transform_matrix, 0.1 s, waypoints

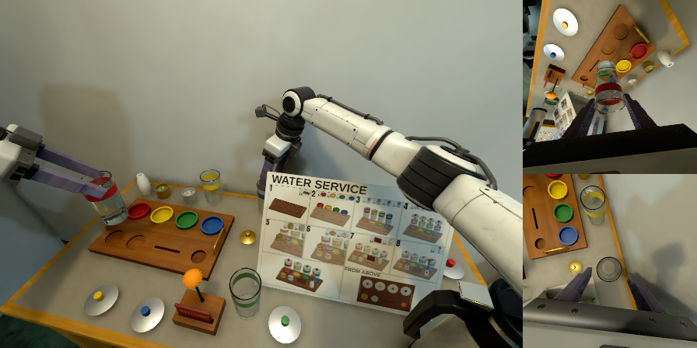R 666 -180 161, 19 17 -97, 66 -75 0, 84. L 621 249 263, 19 -59 -78, 95 32 -1, 67. Base. Head -14 38. Camera 155 -21 588, 77 -19 -61, -24 -97 0
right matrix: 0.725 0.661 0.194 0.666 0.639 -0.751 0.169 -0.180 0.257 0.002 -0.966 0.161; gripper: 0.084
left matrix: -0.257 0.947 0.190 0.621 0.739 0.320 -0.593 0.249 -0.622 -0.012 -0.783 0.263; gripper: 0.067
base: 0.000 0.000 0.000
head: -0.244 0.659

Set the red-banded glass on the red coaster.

right matrix: 0.727 0.658 0.196 0.665 0.637 -0.753 0.166 -0.180 0.257 0.004 -0.966 0.161
left matrix: -0.391 0.868 0.306 0.657 0.676 0.497 -0.544 0.251 -0.624 -0.006 -0.781 0.237; gripper: 0.057
head: -0.240 0.658
